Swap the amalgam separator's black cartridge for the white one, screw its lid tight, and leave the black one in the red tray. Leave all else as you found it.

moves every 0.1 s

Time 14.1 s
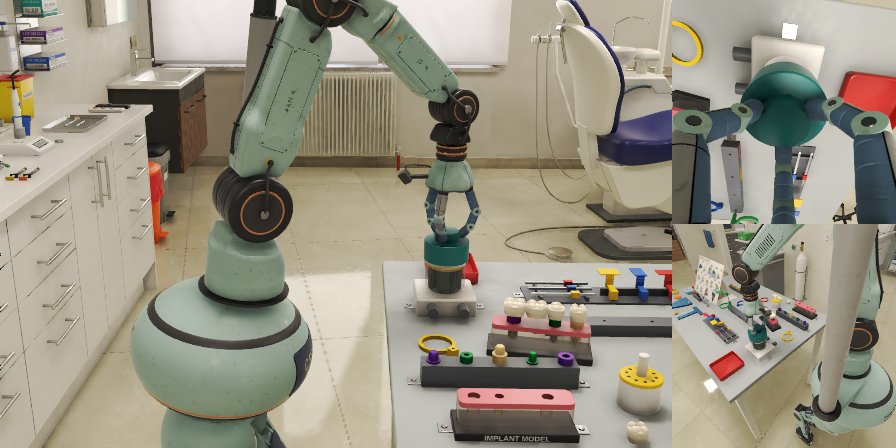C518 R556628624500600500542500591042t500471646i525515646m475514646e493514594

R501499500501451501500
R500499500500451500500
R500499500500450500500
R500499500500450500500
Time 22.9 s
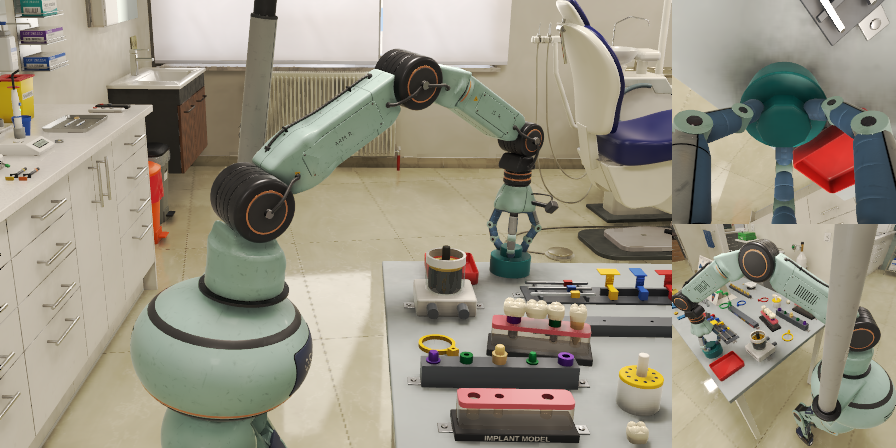C518 R599654668500600500404500474042t500471646i525514646m475515646e533554625

R500506500t500506498i492495497m508495497
R500503500t500499500i501500500m499500500
Rt500497500i503502500m497502500
Rt500495500i504502500m496502500
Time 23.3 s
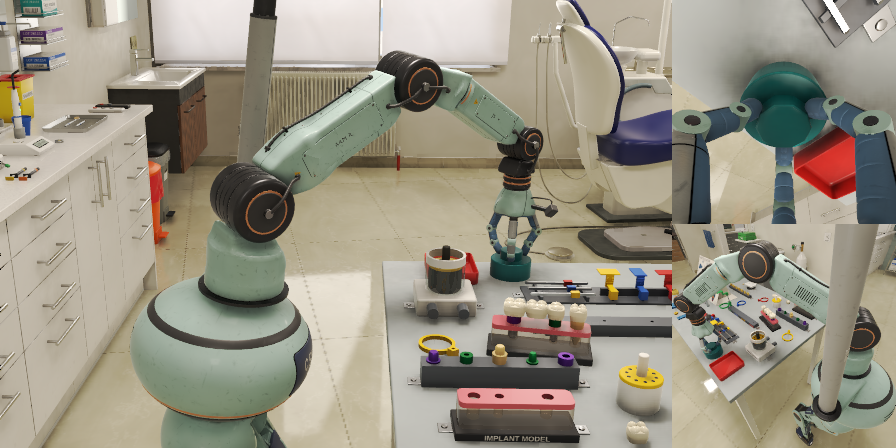C518 R599655668500600500404501474045t500469646i526515646m473515646e533555625

Ri503502500m497502500
Ri503502500
Rm498501500
Rt500499500
R500497500
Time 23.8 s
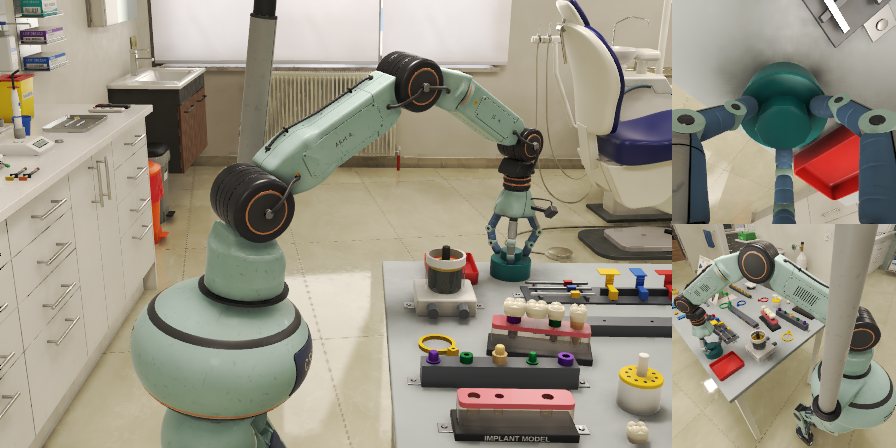C518 R599656668500600500404500474054t500465646i531517646m469518646e533555625

R500491500i501501501m499501501
R500482500t500499501
R499473500
R494469494t500511501i490494500m510494500
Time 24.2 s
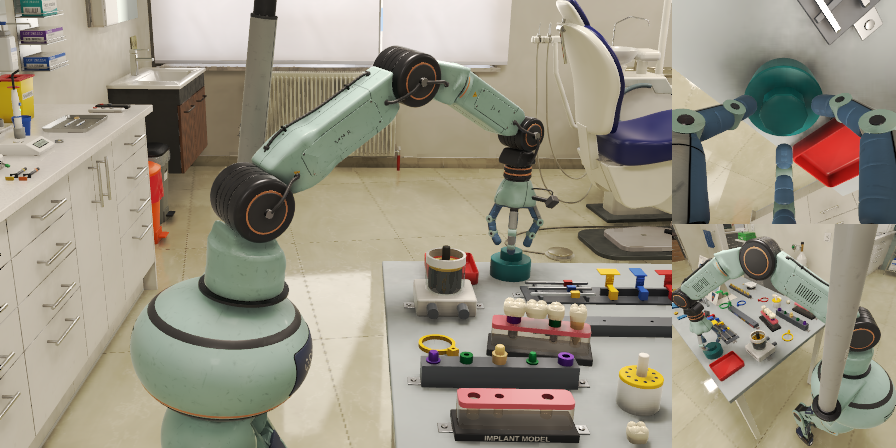C518 R599648668500600500404500474057t500464647i532518647m468519647e532552624

R487469486t500512500i489494500m511494500
R479473478t500506500i495497500m505497500
R472477471t500508497i490494496m510494496
R468481467t500503500i497498500m503498500
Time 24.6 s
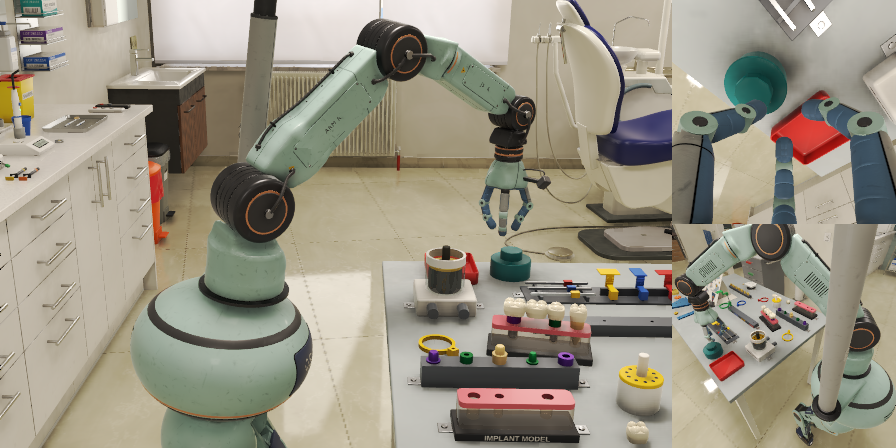C518 R590636659501600501404501474037t500474647i523513646m477513646e523537616

R467485466t500510497i489494496m511493496
R466488464t500515494i482490491m518490491
R465490464t500499501i502501501m498501501
R465491464
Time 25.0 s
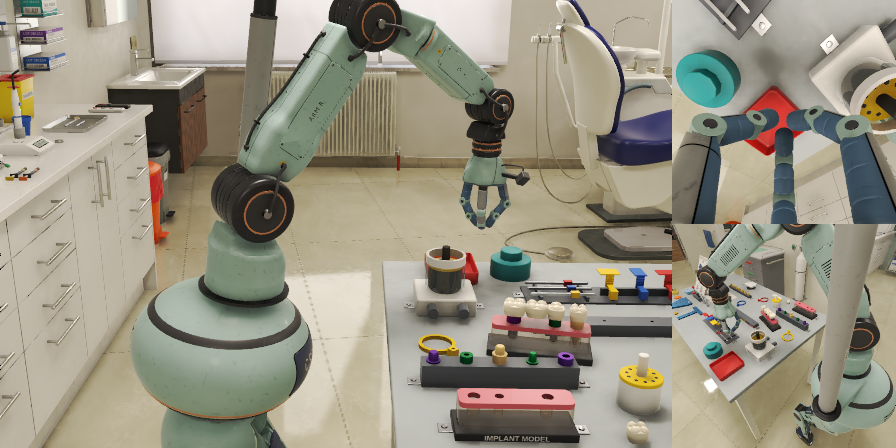C518 R575631644501600501404501474007t500487642i509505641m491505641e510524606

R465493464t500490504
R467495466
R469497468
R475500475
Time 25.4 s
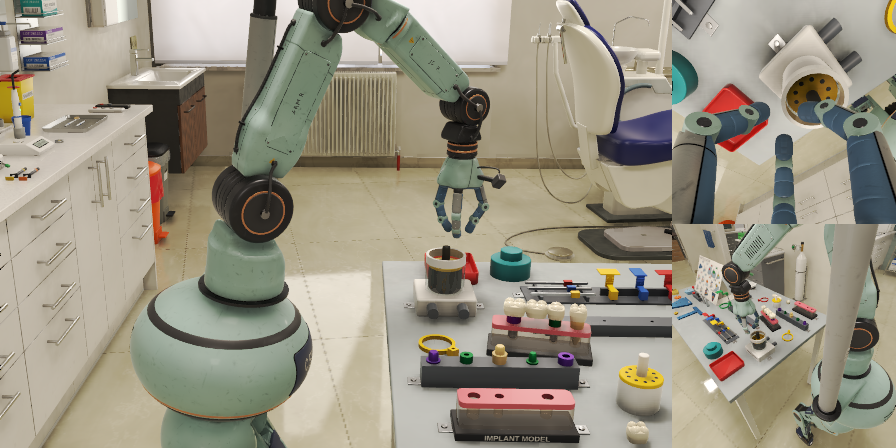C518 R562629630501600501403501474030t500477646i520511646m480512646e497516596

R484502484
R492502492
R497501497
hold
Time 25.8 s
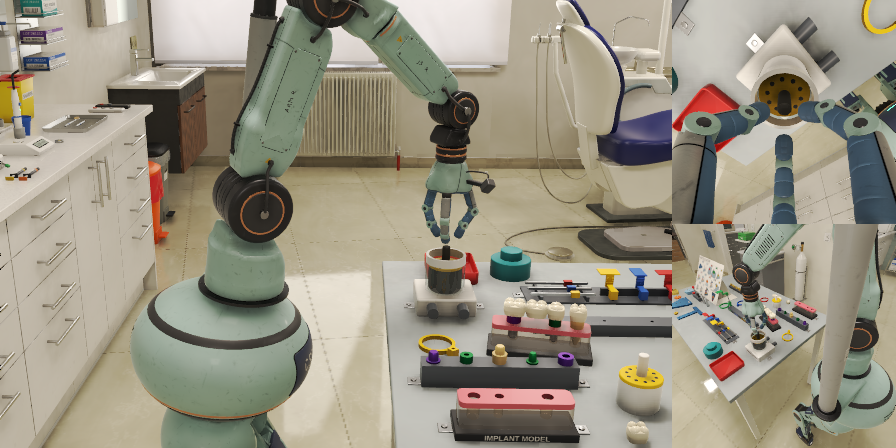C518 R556629624501600500404501474031t500477646i520512646m480512646e493514594

hold
hold
R501504500
R501509500
R500516500
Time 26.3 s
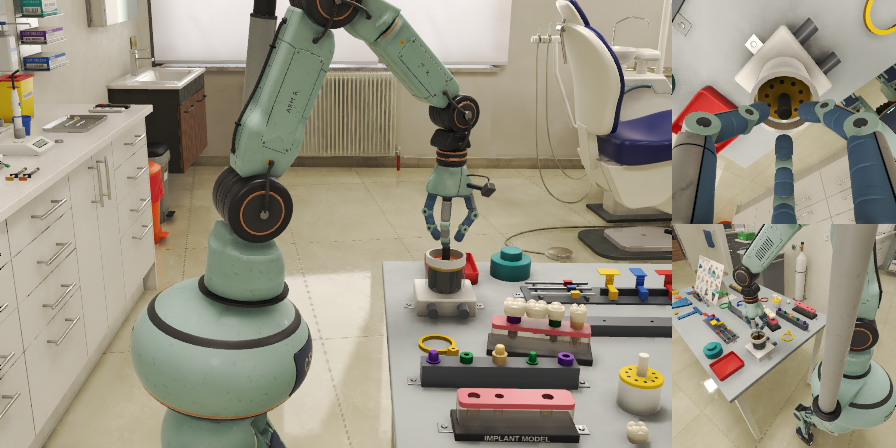C518 R556632624500600500404500474031t500477646i520512646m480512646e495515594

R500519500t500505500i496498500m504498500
R500515500
R500510500i496498500m504498500
R500504500t500505500i496497500m504497500
